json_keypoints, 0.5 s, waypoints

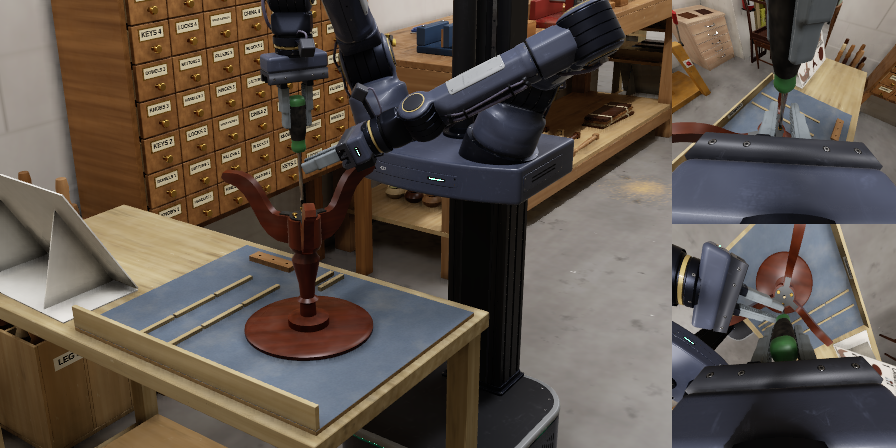R 535 -11 424, 0 0 -100, 88 -48 0, 29. L 522 6 339, 42 -80 -42, -88 -47 1, 17. Base. Camera 1725 1027 848, -72 -58 -37, -62 79 -3
{"right": {"points": [535.0, -11.4, 543.6, 513.4, 0.5, 423.6, 556.4, -22.8, 423.5]}, "left": {"points": [471.2, 102.7, 389.1, 505.7, -2.4, 339.2, 538.4, 15.0, 338.9]}, "base": [0.0, 0.0, 0.000]}

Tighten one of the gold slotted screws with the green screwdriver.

{"right": {"points": [532.2, -12.4, 541.7, 532.8, -2.5, 421.7, 532.0, -22.6, 421.7]}, "left": {"points": [482.7, 85.8, 376.5, 516.9, -19.7, 327.0, 549.6, -2.3, 326.3]}, "base": [0.2, 0.1, 0.000]}
